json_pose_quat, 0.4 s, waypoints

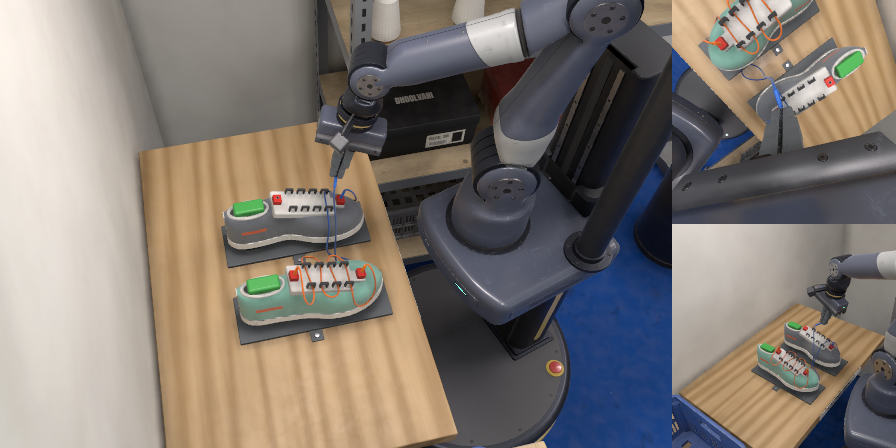R 319 -136 237, 25 -3 -97, 80 -56 22, 2. Base. Camera 706 562 1239, -27 -49 -83, -88 48 0
{"arm": {"position": [0.319, -0.136, 0.237], "rotation": [0.074, 0.876, 0.466, 0.102], "gripper": 0.002}, "base": [0.000, 0.000, 0.000]}

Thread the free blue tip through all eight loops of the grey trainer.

{"arm": {"position": [0.325, -0.164, 0.143], "rotation": [0.119, 0.792, 0.592, 0.090], "gripper": 0.000}}
